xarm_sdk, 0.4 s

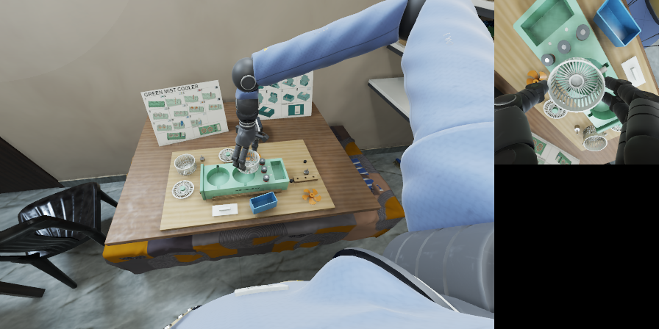R 657 -198 977, 0 -1 -100, -67 75 -1, 93, tips 0 -60 177, 15 56 178, -15 56 178. Base. Head -18 50. Camera 131 -29 1588, 61 -19 -77, -30 -95 0
arm.set_servo_cartesian([657.5, -197.9, 977.4, -179.6, -0.1, -138.2])
arm.set_gripper_position(520)
arm.move_thumb(0.0, -59.9, 177.0)
arm.move_index(15.2, 56.0, 178.0)
arm.move_middle(-15.2, 55.6, 177.9)
base.move(0.0, 0.0, 0.0)
head.move(-17.6, 49.7)

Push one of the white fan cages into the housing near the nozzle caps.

arm.set_servo_cartesian([642.3, -172.5, 959.2, -180.3, 0.0, -135.1])
arm.set_gripper_position(437)
arm.move_thumb(0.0, -43.7, 176.2)
arm.move_index(15.2, 42.8, 177.2)
arm.move_middle(-15.2, 42.3, 177.1)
base.move(0.0, 0.1, 0.0)
head.move(-17.7, 49.7)
